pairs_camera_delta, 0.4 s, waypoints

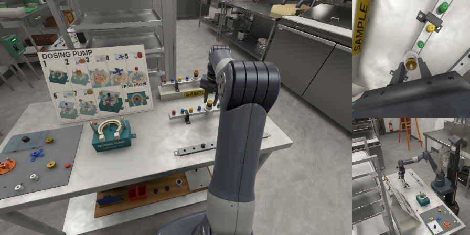R 163 -76 745, -1 73 69, 86 36 -37, 37. Base. Camera 543, 0 -73 -69

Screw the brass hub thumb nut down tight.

position x=+0 y=+0 z=+0 rotation rx=+0.2 ry=+5.0 rz=+4.7 grip=-37
